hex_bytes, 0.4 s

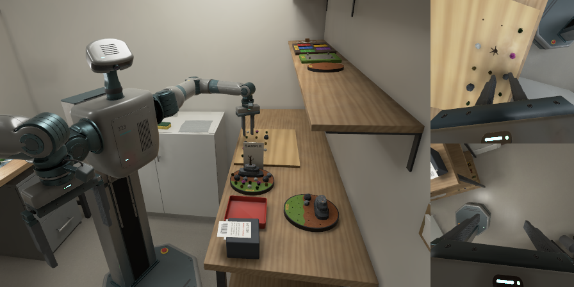R -332 457 481, 0 100 0, -55 0 -83, 128. L 148 688 1511, 0 100 0, -97 0 -23, 36. Base. Camera 780, -3 44 90, 100 6 0

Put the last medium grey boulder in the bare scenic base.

8057FD8018008008000007278429827F6800803B8E800800800
